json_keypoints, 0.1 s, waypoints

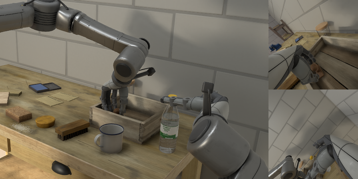R 620 -137 250, 6 100 -4, 100 -7 -6, 104, tips 9 -10 133, 25 112 135, 7 113 135, -11 113 131. L 654 226 66, 8 0 -100, -2 -100 0, 44, tips 14 -21 134, 25 -81 135, 7 -81 135, -11 -82 131. Camera 125 -623 488, 54 78 -32, 83 -56 6
{"right": {"points": [612.3, -256.4, 255.1, 558.4, -132.6, 253.9, 681.6, -140.9, 246.2], "thumb": [8.8, -9.9, 133.1], "index": [24.9, 112.2, 134.9], "middle": [6.5, 112.7, 135.4], "ring": [-11.4, 113.1, 131.4]}, "left": {"points": [644.6, 226.4, 185.1, 653.8, 194.4, 65.6, 655.0, 258.0, 65.5], "thumb": [13.7, -21.1, 133.9], "index": [25.2, -80.6, 135.5], "middle": [6.8, -81.2, 134.9], "ring": [-11.3, -81.5, 131.5]}}

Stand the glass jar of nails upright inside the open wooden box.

{"right": {"points": [612.3, -255.8, 255.2, 558.4, -132.1, 253.9, 681.6, -140.3, 246.3]}, "left": {"points": [647.9, 232.7, 212.7, 657.0, 195.2, 93.1, 659.0, 269.7, 93.1], "thumb": [12.7, -13.5, 133.9], "index": [25.1, -87.7, 135.5], "middle": [6.8, -87.9, 134.9], "ring": [-11.3, -88.1, 131.5]}}
